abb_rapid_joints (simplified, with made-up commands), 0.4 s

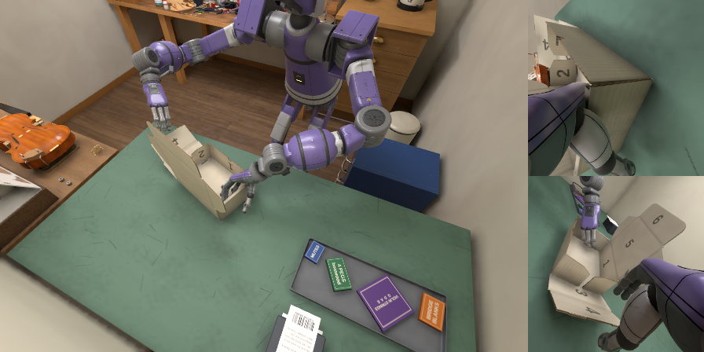R joints 62 57 -16 96 92 -70 -47, 547 -290 139, 26 10 -96, 49 85 22, 62, tips 15 11 124, 21 88 125, 4 88 125, -12 88 122. L joints 103 40 -93 88 74 -35 -67, 632 99 29, 71 10 -70, 15 95 29, 61, tips 15 -7 124, 23 -77 125, 4 -88 125, -13 -88 121. Torso joints 400. Base. Camera 933 405 747, -50 -33 -80, -55 83 0
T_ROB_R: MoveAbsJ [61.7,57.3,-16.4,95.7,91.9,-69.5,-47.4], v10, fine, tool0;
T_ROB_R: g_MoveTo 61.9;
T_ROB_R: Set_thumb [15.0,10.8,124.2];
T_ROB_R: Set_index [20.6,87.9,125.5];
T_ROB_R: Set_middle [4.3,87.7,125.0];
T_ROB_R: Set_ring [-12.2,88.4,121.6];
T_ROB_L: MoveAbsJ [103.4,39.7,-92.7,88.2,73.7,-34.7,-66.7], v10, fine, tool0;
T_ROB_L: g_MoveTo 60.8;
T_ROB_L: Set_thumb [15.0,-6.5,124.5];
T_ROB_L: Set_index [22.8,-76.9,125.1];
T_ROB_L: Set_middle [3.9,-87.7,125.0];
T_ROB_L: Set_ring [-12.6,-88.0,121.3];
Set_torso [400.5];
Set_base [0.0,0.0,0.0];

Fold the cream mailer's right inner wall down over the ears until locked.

T_ROB_R: MoveAbsJ [56.2,54.5,-10.7,77.6,104.2,-74.2,-75.1], v200, fine, tool0;
T_ROB_R: g_MoveTo 64.8;
T_ROB_R: Set_thumb [15.0,7.5,124.3];
T_ROB_R: Set_index [20.6,87.0,125.4];
T_ROB_R: Set_middle [4.3,86.5,124.9];
T_ROB_R: Set_ring [-12.2,87.4,121.6];
T_ROB_L: MoveAbsJ [102.9,38.9,-93.3,87.3,72.9,-34.7,-66.4], v30, fine, tool0;
T_ROB_L: g_MoveTo 77.5;
T_ROB_L: Set_thumb [15.2,-5.6,124.2];
T_ROB_L: Set_index [24.8,-110.6,121.3];
T_ROB_L: Set_ring [-12.6,-87.9,121.3];
Set_base [-0.1,0.0,0.0];
